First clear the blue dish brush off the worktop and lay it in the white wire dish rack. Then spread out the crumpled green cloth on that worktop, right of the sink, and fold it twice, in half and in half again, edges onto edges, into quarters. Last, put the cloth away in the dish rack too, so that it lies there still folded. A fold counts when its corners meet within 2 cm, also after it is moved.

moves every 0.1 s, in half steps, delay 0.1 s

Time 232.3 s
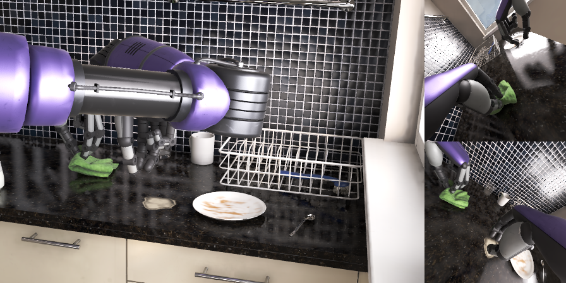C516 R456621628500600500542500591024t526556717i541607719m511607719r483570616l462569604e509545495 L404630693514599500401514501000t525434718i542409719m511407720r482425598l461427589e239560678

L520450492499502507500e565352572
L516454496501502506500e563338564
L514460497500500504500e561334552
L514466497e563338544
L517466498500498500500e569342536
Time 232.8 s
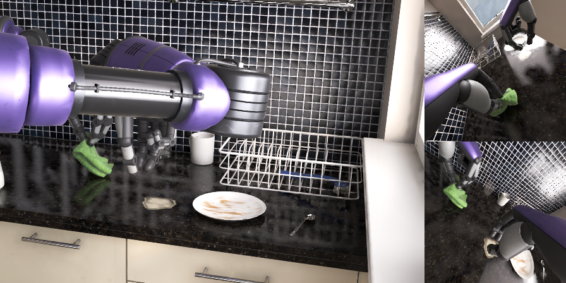C516 R456622628500600500542500591024t526556717i541607719m511607719r483570616l462569604e509545495 L410620693506600500400506501000t525434718i542409719m511407720r482425598l461427589e249534689

L521466496501500502500e573348532
L535464489501500502500e595352531
L552460487501500502500e612362529
L564458485499500503500e624372525
L568460483499500503500e627388519
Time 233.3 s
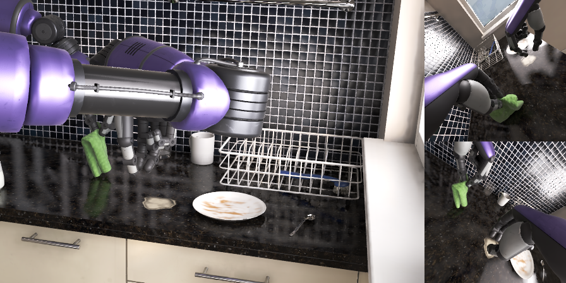C516 R456621628500600500542500591024t526556717i541607719m511607719r483570616l462569604e509545495 L421611691501600500400501501000t525434718i542409719m511407720r482425598l461427589e268504695

L561466482e612414511
L546474485501500497500e587442506
L525484491e564472505
L509492495e537492506
L498496496500498496500e526502507
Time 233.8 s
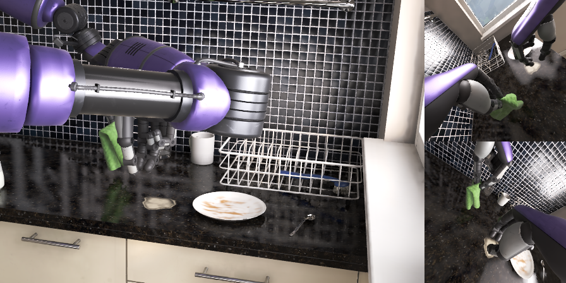C516 R456622628500600500542500591024t526556717i541607719m511607719r483570616l462569604e509545495 L433605689499600500400499501000t525434718i542409719m511407720r482425598l461427589e282491696

Le528500506
hold
hold
hold
hold
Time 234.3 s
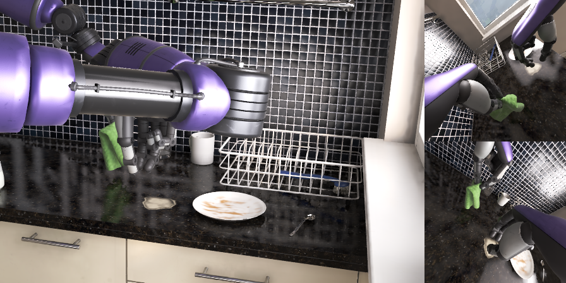C516 R456621628500600500542500591024t526556717i541607719m511607719r483570616l462569604e509545495 L433606689500600500400500501000t525434718i542409719m511407720r482425598l461427589e281492696

hold
hold
hold
hold
hold
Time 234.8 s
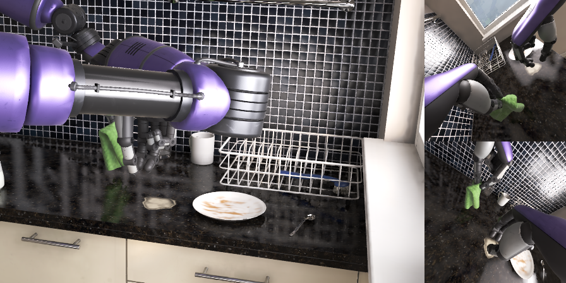C516 R456621628500600500542500591024t526556717i541607719m511607719r483570616l462569604e509545495 L433606689500600500400500501000t525434718i542409719m511407720r482425598l461427589e281492696

hold
hold
hold
hold
hold
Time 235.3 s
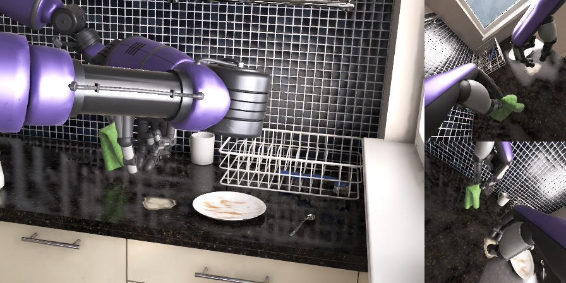C516 R456621628500600500542500591024t526556717i541607719m511607719r483570616l462569604e509545495 L433606689500600500400500501000t525434718i542409719m511407720r482425598l461427589e281492696

hold
hold
hold
hold
hold
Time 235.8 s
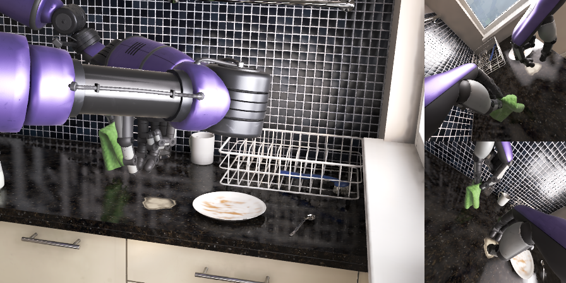C516 R456621628500600500542500591024t526556717i541607719m511607719r483570616l462569604e509545495 L433606689500600500400500501000t525434718i542409719m511407720r482425598l461427589e281492696

hold
hold
hold
hold
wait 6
L495512498
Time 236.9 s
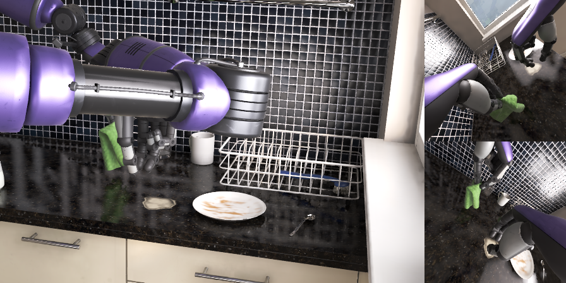C516 R456621628500600500542500591024t526556717i541607719m511607719r483570616l462569604e509545495 L433606689500600500400500501000t525434718i542409719m511407720r482425598l461427589e281492696

L493526499
L487530500
L479524499
L470518498
L465514498
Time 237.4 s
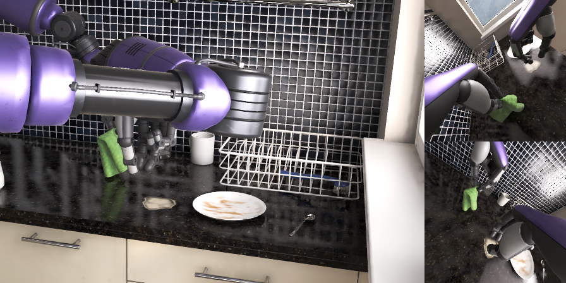C516 R456622628500600500542500591024t526556717i541607719m511607719r483570616l462569604e509545495 L430612689500600500400500501000t525434718i542409719m511407720r482425598l461427589e279495696

L465512498
L465512498
L466510500
L469506501
L478504498
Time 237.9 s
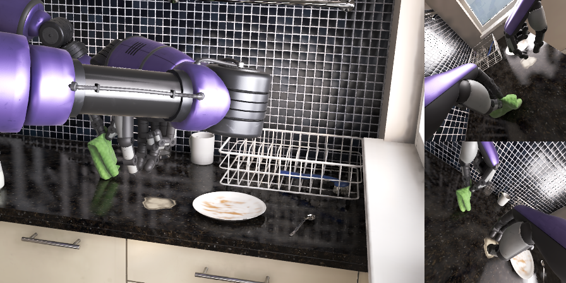C516 R456622628500600500542500591024t526556717i541607719m511607719r483570616l462569604e509545495 L422616689502600500400502501000t525434718i542409719m511407720r482425598l461427589e269504695

L490500498
hold
hold
hold
hold
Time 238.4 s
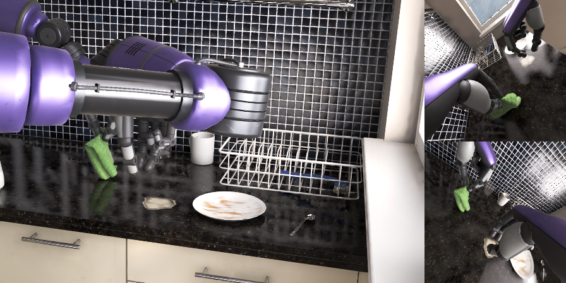C516 R456621628500600500542500591024t526556717i541607719m511607719r483570616l462569604e509545495 L421616689500600500400500501000t525434718i542409719m511407720r482425598l461427589e269503695

L493496499
hold
L493498499
L493498499
hold
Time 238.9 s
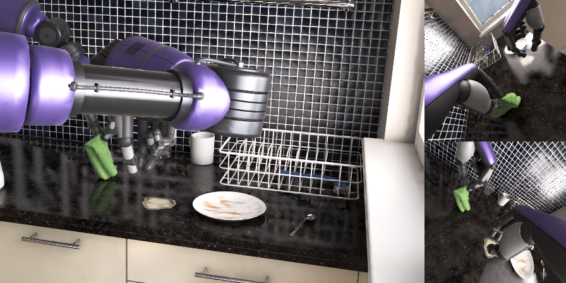C516 R456621628500600500542500591024t526556717i541607719m511607719r483570616l462569604e509545495 L420616689500600500400500501000t525434718i542409719m511407720r482425598l461427589e269504695

hold
hold
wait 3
L495498498500508500500
L495496498500514500500
L495496498500522500500
